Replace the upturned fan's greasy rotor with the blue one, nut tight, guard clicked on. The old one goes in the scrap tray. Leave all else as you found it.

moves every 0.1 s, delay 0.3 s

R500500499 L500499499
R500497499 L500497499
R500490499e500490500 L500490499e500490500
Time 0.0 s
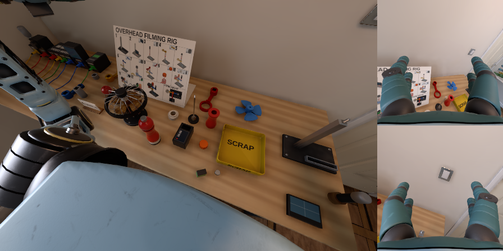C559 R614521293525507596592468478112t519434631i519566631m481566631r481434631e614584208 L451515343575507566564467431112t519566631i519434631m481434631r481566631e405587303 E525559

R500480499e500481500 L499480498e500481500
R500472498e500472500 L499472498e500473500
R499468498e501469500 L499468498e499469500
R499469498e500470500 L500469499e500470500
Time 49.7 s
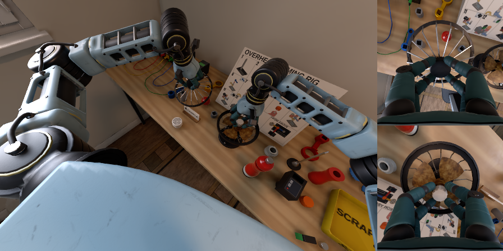C559 R551610320500600500405500531016t518484631i519516631m481516631r481484631e599564261 L501588354519593532586500449013t520514629i519485630m481484630r481516630e417553323 E525559

hold
hold
Rt500505500i500495500m500495500r500505500
hold
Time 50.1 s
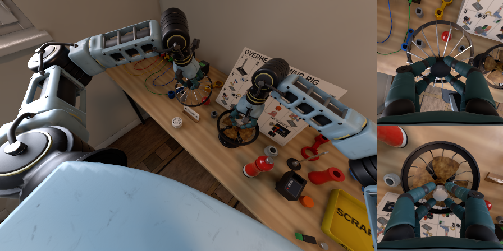C559 R552610321500600500413500549016t518484631i519516631m481516631r481484631e599565261 L501588354519593532586500449013t520514629i519485630m481484630r481516630e417553323 E525559

R500499498t500505500i500495500r500505500
R500499498500498500500t500505500i500495500m500495500r500505500
R500499498500488500500t500505500i500495500m500495500r500505500
R500499499500474500500t500505500i500494500r500506500
R500499499500455500500t500499500i500494500m500499500r500506500
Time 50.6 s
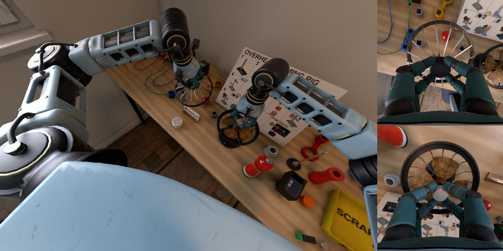C559 R552610320500600500413500549008t518488631i519512631m481512631r481488631e599565261 L501588354519593532586500449013t520514629i519485630m481484630r481516630e417553323 E525559

R500499499500438500500t500503499i500495498m500495498r500506498
R500499499500428500500t500507497i500489495m500490496r500511495
R500499499500423500500t500511495i500485492m500485493r500516492
R500499499500421500500m500485493r500515492
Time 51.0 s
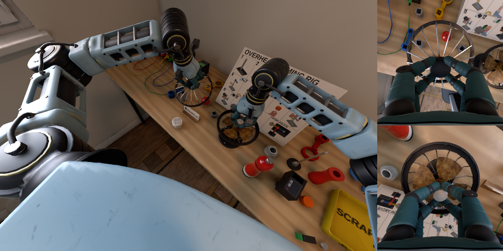C559 R551610320500600500404500528000t519492631i519508632m481508631r481492632e599565261 L501588354519593532586500449013t520514629i519485630m481484630r481516630e417553323 E525559

R500498499500420500500
R500498499500420500500t499507497
R501498499500420500500
R501498499500420500500
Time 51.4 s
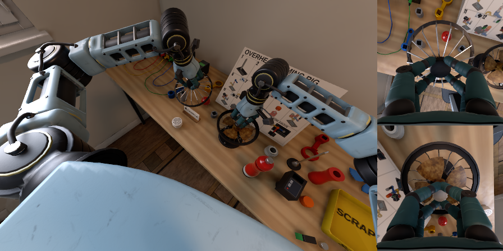C559 R551610320500600500413500451000t519496629i519505631m481504630r481496631e600563261 L501588354519593532586500449013t520514629i519485630m481484630r481516630e417553323 E525559

R500498499501420500500
R500498499501420500500
R500498499501420500500
R501498499500420500500
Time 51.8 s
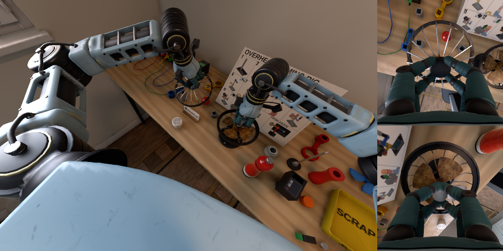C559 R552610320500600500471500404000t519497629i519505631m481504630r481496630e600561261 L501588354519593532586500449013t520514629i519485630m481484630r481516630e417553323 E525559

R500497499500420500500
R500497499500420500500
R500498499500420500500
R501500498500420500500
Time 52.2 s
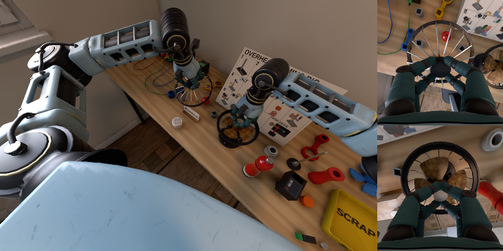C559 R551610320500600500564500423000t519497629i519505631m481504630r481496630e600559261 L501588354519593532586500449013t520514629i519485630m481484630r481516630e417553323 E525559

R501500498500420500500
R501499498500420500500
R500499499500420500500
R500499499500420500500
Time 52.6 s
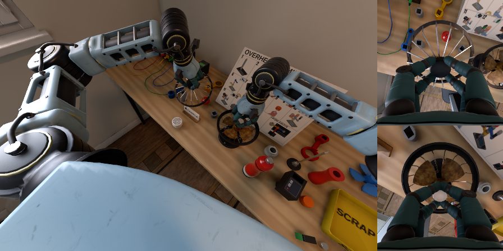C559 R551609320500600500599500488000t519497629i519505630m481503630r481496630e600558261 L501588354519593532586500449013t520514629i519485630m481484630r481516630e417553323 E525559

R500499499500420500500
R500499499500420500500
R500499499500424500500
R500499499500444500500
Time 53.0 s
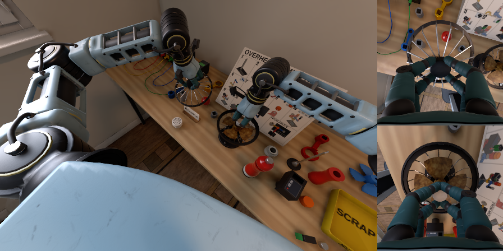C559 R552609320500600500565500576000t519497629i519505630m481503630r481496630e601557261 L501588354519593532586500449013t520514629i519485630m481484630r481516630e417553323 E525559

R500499498500467500500
hold
hold
hold
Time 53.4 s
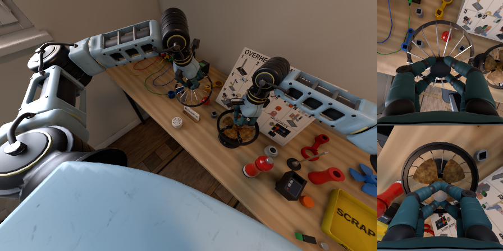C559 R552609320500600500490500599000t519497629i519505630m481503630r481496630e601556261 L501588354519593532586500449013t520514629i519485630m481484630r481516630e417553323 E525559

hold
E498500
E483499
E456497
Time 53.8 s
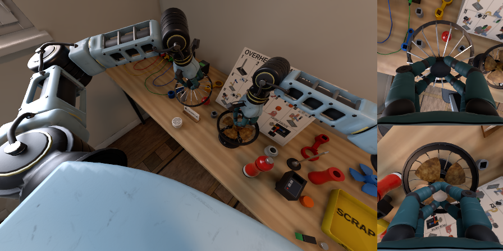C559 R551609320500600500477500597000t519497629i519505630m481503630r481496630e601556261 L501588354519593532586500449013t520514629i519485630m481484630r481516630e417553323 E525559

E421494
E390492
E369490
R501500499t499505497m500489494r500512493 E361490
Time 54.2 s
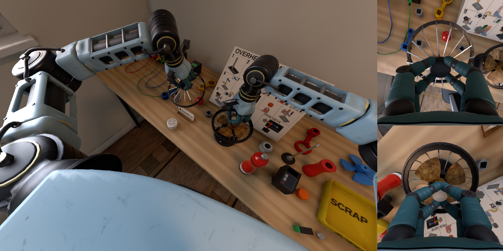C559 R543609325500600500468500595000t519497629i519505630m481503630r481496630e598556271 L489588353515593534591500458013t520514629i519485630m481484630r481516630e408553314 E519558

Ri500488493m500490494r500511493 E367490
Ri500489494m500491495r500510494 E388492
Rt499504497i500490494m500492495r500510494 E421494
Rt499503497i500491494m500493495r500509494
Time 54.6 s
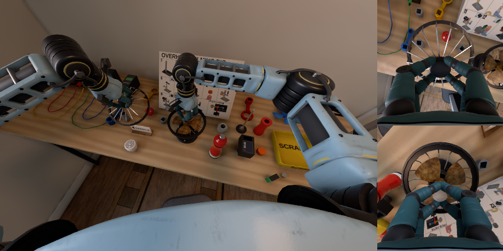C556 R489610334500600500424500565000t519497629i519505630m481503629r481496630e564557316 L428589331496593537599500511013t520514629i519485630m481484630r481516630e379553256 E488556

hold
Rt499503497i500492494m500494495r500508494
Rt499502498i500493495m500495496r500507495
Rt499501498i500494495r500506495
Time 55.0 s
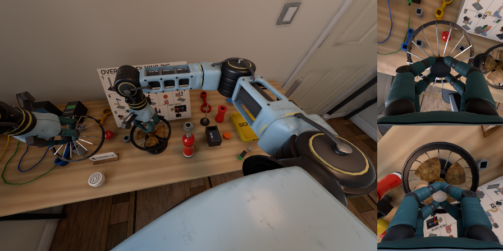C555 R456611325500600500407500536000t519496628i519504629m481504629r481496629e533557332 L400589302484593534590500543013t520514629i519485630m481484630r481516630e378554215 E469554

Ri500495496m500496497
Rt500500499m500497497r500505497
R501494499500505500500t500502500i500495498m500496498
R501483499500515500500r500506498
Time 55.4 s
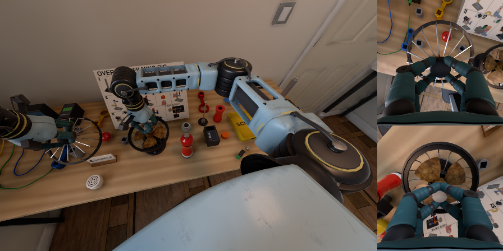C555 R455611324500600500406500535000t519495627i519504628m481504627r481495628e531557333 L399589301483593533590500544013t520514629i519485630m481484630r481516630e378554214 E469554

R506472503500528500500t499503500i500494498m500495499
R515465510500542500500t499503500i500493498r500507498
R528467519500552500500t499504500m500494499
R541476529500558500500r500508498
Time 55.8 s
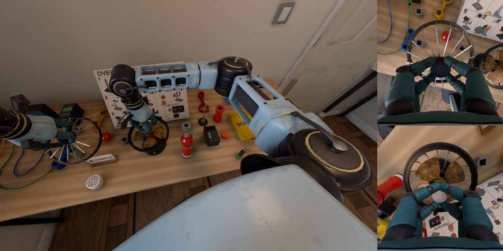C555 R455609324500600500408500540000t519495627i519505628m481504627r481495628e531557333 L399589301483593533590500544013t520514629i519485630m481484630r481516630e378554214 E469554

R551485536500562500500i500492497
R557491540500565500500t499504499m500494498
R558493541500567500500
R559494541500569500500m500493498
